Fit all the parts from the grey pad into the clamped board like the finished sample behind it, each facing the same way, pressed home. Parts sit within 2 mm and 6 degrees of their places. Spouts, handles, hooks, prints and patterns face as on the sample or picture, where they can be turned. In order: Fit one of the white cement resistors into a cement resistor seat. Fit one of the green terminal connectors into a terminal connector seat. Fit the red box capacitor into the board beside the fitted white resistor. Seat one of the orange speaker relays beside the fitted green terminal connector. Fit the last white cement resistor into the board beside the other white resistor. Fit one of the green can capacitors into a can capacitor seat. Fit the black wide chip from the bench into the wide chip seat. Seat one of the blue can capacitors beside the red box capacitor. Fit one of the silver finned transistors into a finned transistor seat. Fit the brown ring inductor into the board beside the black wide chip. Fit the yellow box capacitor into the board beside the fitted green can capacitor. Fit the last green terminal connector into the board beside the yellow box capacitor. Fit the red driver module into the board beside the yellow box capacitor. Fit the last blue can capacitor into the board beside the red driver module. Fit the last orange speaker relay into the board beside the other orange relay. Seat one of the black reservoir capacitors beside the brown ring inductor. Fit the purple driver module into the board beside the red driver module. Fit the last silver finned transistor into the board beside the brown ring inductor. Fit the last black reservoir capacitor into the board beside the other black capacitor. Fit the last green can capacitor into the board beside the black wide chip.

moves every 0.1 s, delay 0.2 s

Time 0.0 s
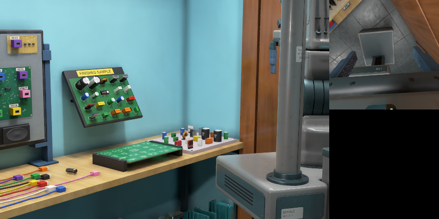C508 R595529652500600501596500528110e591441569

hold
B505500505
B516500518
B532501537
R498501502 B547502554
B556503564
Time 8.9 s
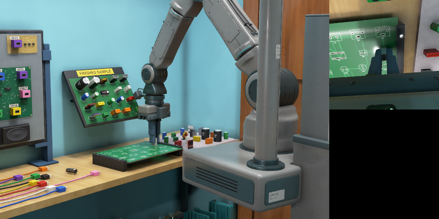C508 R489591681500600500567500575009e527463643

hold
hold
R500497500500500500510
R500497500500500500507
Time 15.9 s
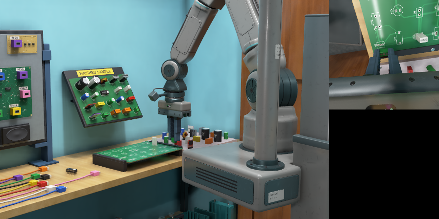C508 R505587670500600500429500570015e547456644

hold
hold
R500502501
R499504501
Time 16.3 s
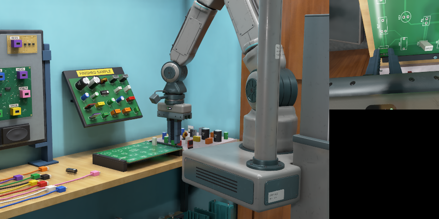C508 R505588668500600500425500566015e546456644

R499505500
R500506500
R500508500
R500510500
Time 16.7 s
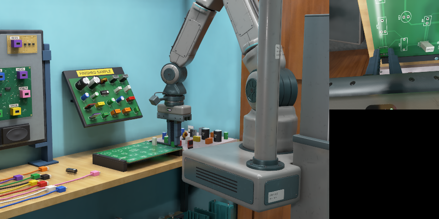C508 R505590669500600500425500567015e545457646

R500511500
R500511500
R500511500
hold
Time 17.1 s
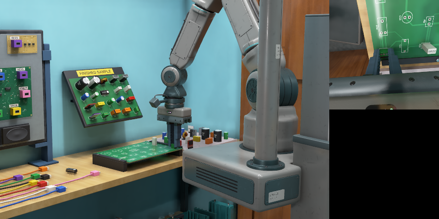C508 R505591669500600500425500566015e544458647

R500507500
R500503500
R500501500
R500499500
R500498500
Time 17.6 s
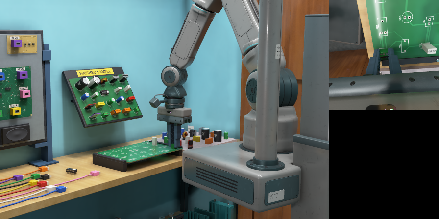C508 R505591669500600500425500566015e545458646

hold
hold
R500498500500500500510
R500498500500500500507
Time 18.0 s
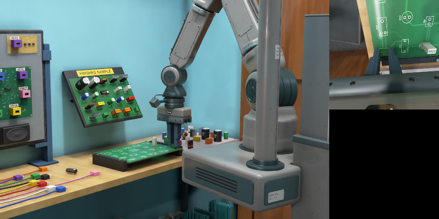C508 R505591669500600500425500567015e545458646

R500499500
hold
R500497500
R500490500
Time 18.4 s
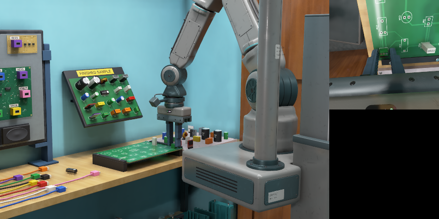C508 R505591669500600500425500567022e545457646

R500483502
R501479505
R502482514
R504490526
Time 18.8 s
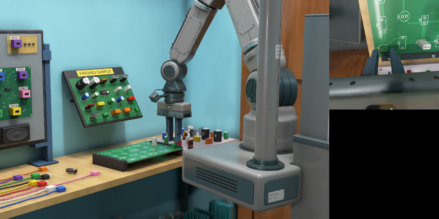C508 R505585669500600500425500567022e548455643

R506499539
R508505549
R508510550
R507516543
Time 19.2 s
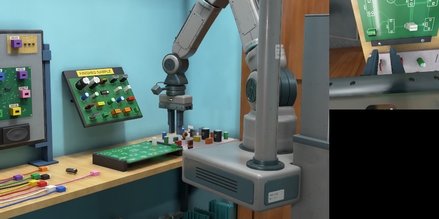C508 R507583681500600500425500566022e551456646

R504518529
R502516515
R501511505
hold
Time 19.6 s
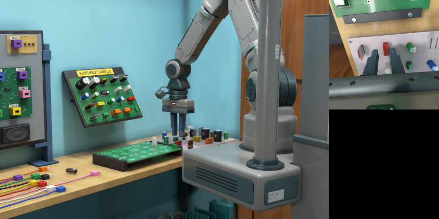C508 R509590697500600500425500566022e552465659

R500501500
hold
hold
R500504500
R500508500
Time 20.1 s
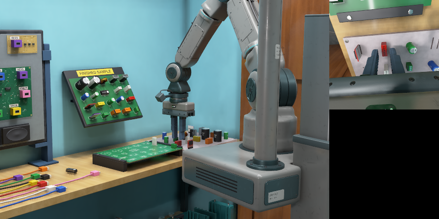C508 R509591697500600500425500567022e551465659

R500511500
R500510500
R500508500
R500505500
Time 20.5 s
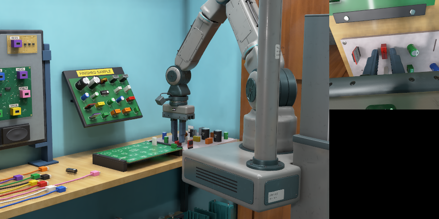C508 R509594697500600500425500566022e550467661

hold
R500500500
R500500500500500500478
hold
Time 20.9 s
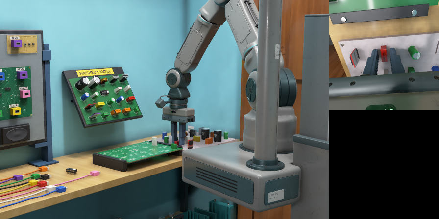C508 R509596697500600500425500566022e550468662

hold
hold
R500498500
R500492500
R500485500
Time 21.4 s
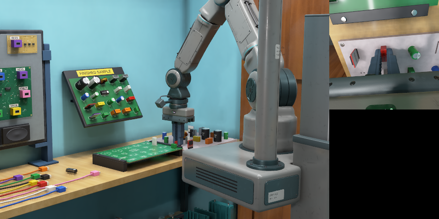C508 R509596697500600500425500566010e550468662

R499478499
R497474495
R492478486
R487485476
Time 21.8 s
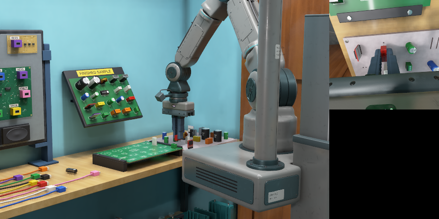C508 R509588697500600500425500566010e552463657

R479493464
R475499457
R477505460
R482509468
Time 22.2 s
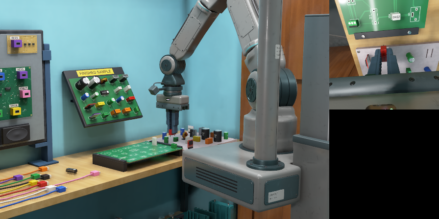C508 R503584686500600500425500566010e550460652

R489511481
R495510491
hold
R500502499
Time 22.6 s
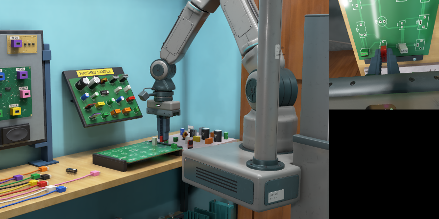C508 R496587674500600500425500566010e543459648

hold
hold
R500502501
R500504501
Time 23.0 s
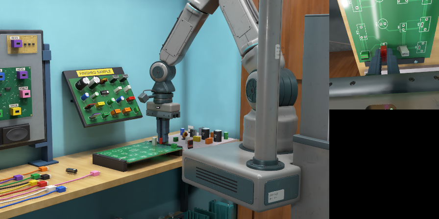C508 R496588674500600500425500566010e542460648

R500505500
R500505500
R500508500
R500511500
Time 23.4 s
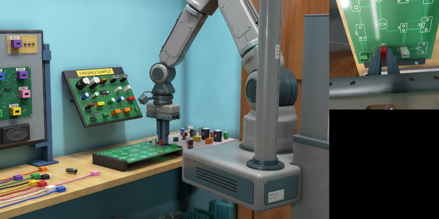C508 R496590674500600500425500566010e542461649

R500513500
R500514500
R500512500
R500511500
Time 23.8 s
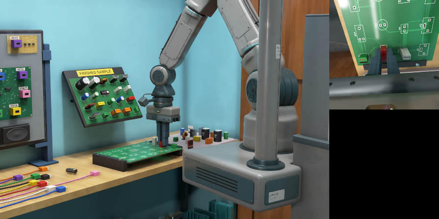C508 R496591674500600501425499566010e540461650

R500507500
R500503500
R500501500
R500499500
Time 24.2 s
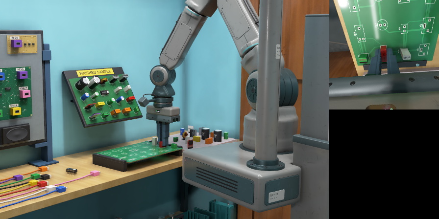C508 R496591674500600500425500566010e541461650

R500498500
hold
hold
R500498500500500500510
R500498500500500500507
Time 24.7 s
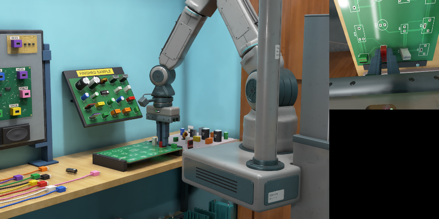C508 R496591674500600500425500566010e541461650

hold
hold
R500497500
R500491500
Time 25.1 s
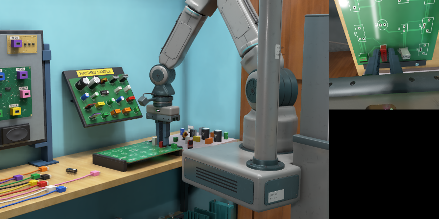C508 R496591674500600500425500566017e541461650

R502486502
R504484504
R511488509
R521494517
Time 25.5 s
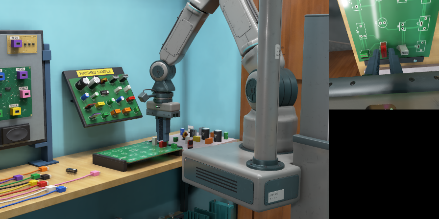C508 R497586675500600500425500566017e544459648

R532499525499500500507
R540500532
R544500536
R546500537
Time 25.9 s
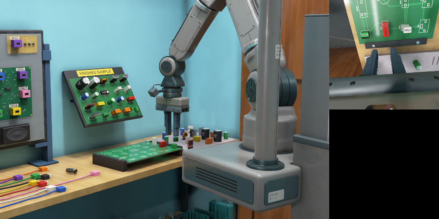C508 R506585682500600500425500566024e549458649

R546501537
R545501537
R540505533
R533510527
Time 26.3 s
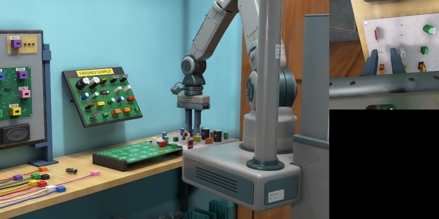C508 R525585698500600500425500566024e560459654

R523514518
R512514510
R504509504
R501504501
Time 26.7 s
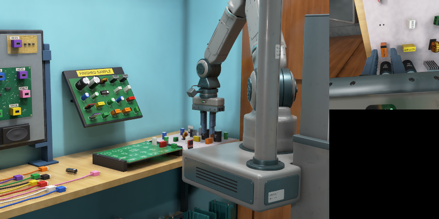C508 R537589707500600499425500566024e568463660

hold
hold
hold
R499504500
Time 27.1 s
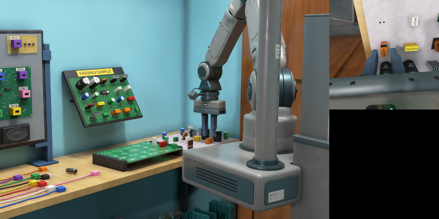C508 R537591708500600500425500566024e568465661

R499508500
R500512500
R500511499
R500508499
R500505500
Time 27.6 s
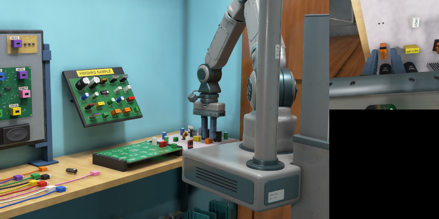C508 R537594708500600500425501566024e567467664

hold
hold
R500500500500500500476
hold
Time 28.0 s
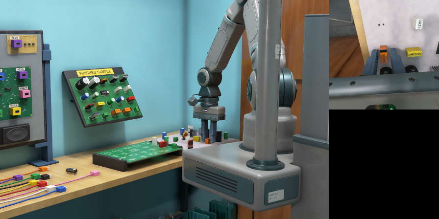C508 R537596708500600500425500566024e567467664

hold
hold
R500499500
R500497500
R500494500
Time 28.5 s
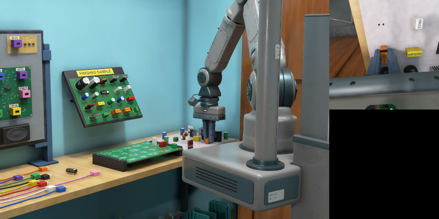C508 R537596708500600500425500566012e567467664

R500490500
R500488500
R500492500
R500497500
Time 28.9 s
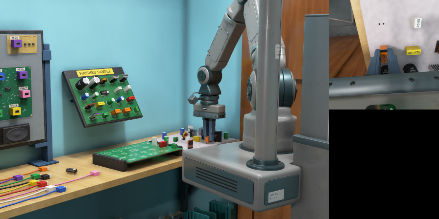C508 R537593708500600500425500566012e568466662

hold
hold
R499493499500501500500
R498485498500504500500
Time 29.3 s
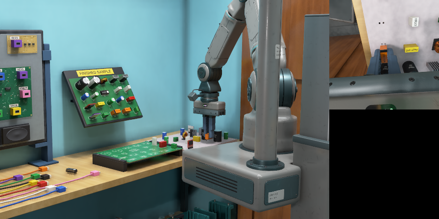C508 R537592708500600500425500566012e568465662

R495479494500511500500
R492478490500519500500
R487484484500528500500
R483492480500536500500
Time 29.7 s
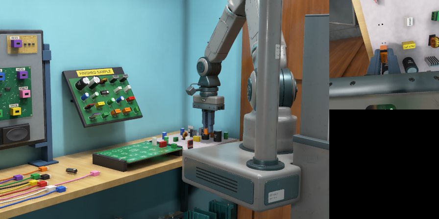C508 R536586706500600500433500574012e568462658

R480498477500542499500
R480500477500543499500
R481500477500544500500
R481500477500544500500
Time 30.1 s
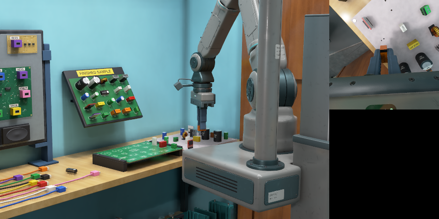C508 R528582697500600500486500599012e558457649

R481500477500544500500
R480499477500544499500
R481499477500544499500
R481500477500544500500
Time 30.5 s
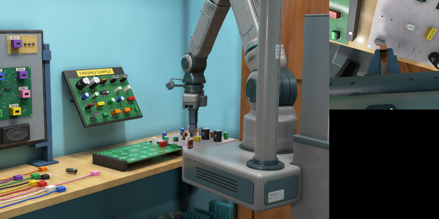C508 R521582689500600500540500592012e551455644

R481500477500544500500
R481500477500544500500
R480500477500544500500
R480500477500545500500
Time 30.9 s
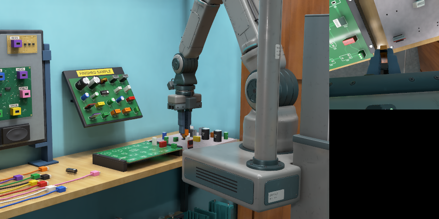C508 R513582679500600500586500551012e543453637

R480499477500545499500
R481500477500544499500
R481501477500543500500
R482502479501541500500
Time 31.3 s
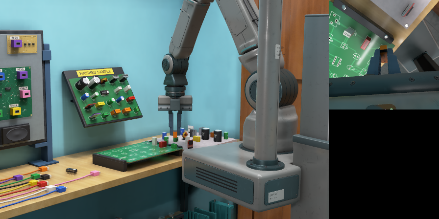C508 R505582670500600500600500490012e536452630

R485507482501534500500
R488512486500525500500
R493514492500515500500
R497512497500507500500
